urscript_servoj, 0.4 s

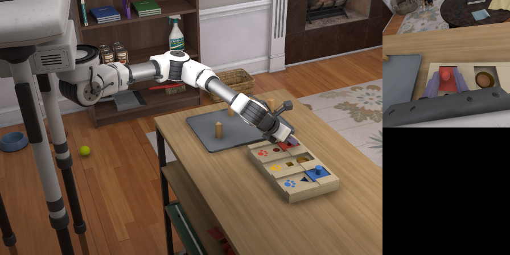R joints -36 83 98 98 144 83 -92, 888 -55 61, 65 29 -70, 41 -91 0, 33. Torso joints 633. Base. Camera 374 -1357 966, 12 84 -53, 99 -16 -4
servoj([-0.6308, 1.4457, 1.7064, 1.7116, 2.5153, 1.4537, -1.6121])
rq_move(178)
set_torso([0.633])
set_base([0.000, 0.000, 0.0000])

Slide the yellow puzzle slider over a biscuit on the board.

servoj([-0.6323, 1.4668, 1.6795, 1.7205, 2.4891, 1.4777, -1.6022])
rq_move(171)
set_base([0.000, 0.000, 0.0001])
